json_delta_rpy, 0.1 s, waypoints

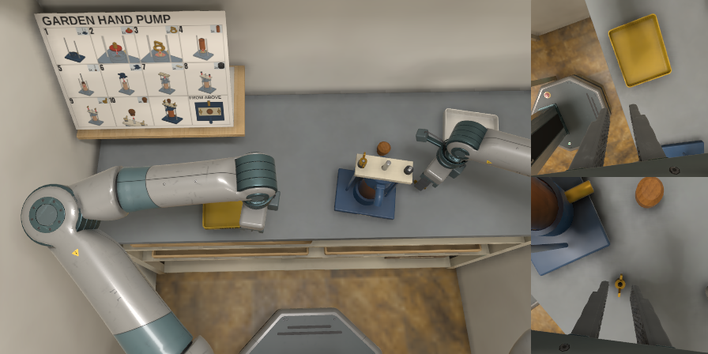R 585 -288 852, 0 0 -100, 73 -68 0, 34. L 451 179 1009, 0 0 -100, 98 -18 0, 31. Base. Camera 208 165 1916, 35 -1 -94, -2 -100 0

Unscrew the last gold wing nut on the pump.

{"right": {"position": {"x": -1.1, "y": 14.1, "z": 62.9}, "rotation": {"roll": 0.1, "pitch": 0.0, "yaw": -9.3}}, "left": {"position": {"x": -0.2, "y": 1.1, "z": -0.1}, "rotation": {"roll": -0.3, "pitch": 0.1, "yaw": 0.4}}}
